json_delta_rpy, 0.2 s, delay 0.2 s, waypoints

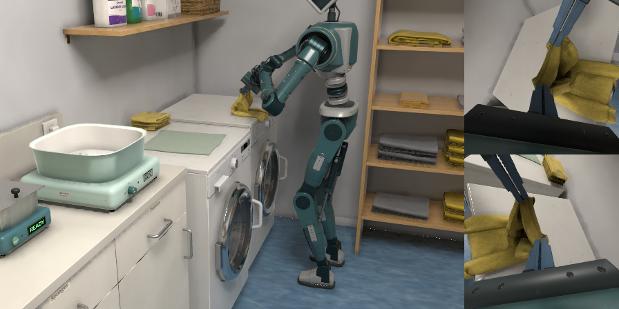R 479 -106 136, 60 52 -61, 75 -9 65, 2. L 466 6 134, 67 -43 -61, -72 -18 -66, 2. Base. Camera -423 2534 703, 33 -89 -32, -94 -35 0

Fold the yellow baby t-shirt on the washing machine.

{"right": {"position": {"x": -48.9, "y": -3.3, "z": -24.6}, "rotation": {"roll": -8.2, "pitch": -11.5, "yaw": 8.9}, "grip": 0.01}, "left": {"position": {"x": -49.0, "y": -3.0, "z": -25.8}, "rotation": {"roll": 10.1, "pitch": -10.1, "yaw": -9.4}, "grip": 0.01}}
